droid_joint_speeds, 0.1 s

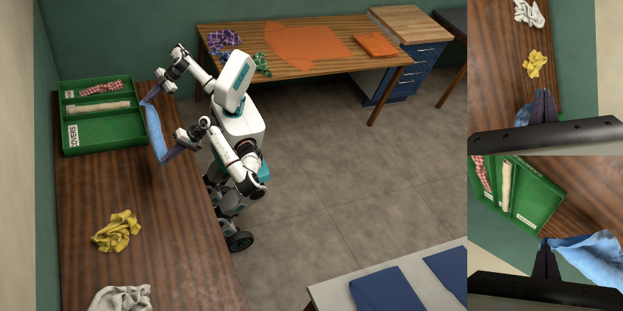R joints 128 48 -78 117 90 -99 43, 461 -188 360, 68 0 -73, -32 90 -30, 1. L joints 136 54 -87 117 93 -93 -27, 463 220 362, 69 0 -72, 72 -1 69, 2. Torso joints 264. Base. Camera 686 1254 1606, -31 -59 -74, -93 34 12

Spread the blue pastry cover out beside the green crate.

[-0.02, -0.05, 0.05, 0.16, 0.28, -0.13, 0.24, 1.00, 0.01, 0.09, 0.03, 0.15, 0.26, -0.21, 0.13, 1.00, -0.003, 0.000, 0.000, 0.00]
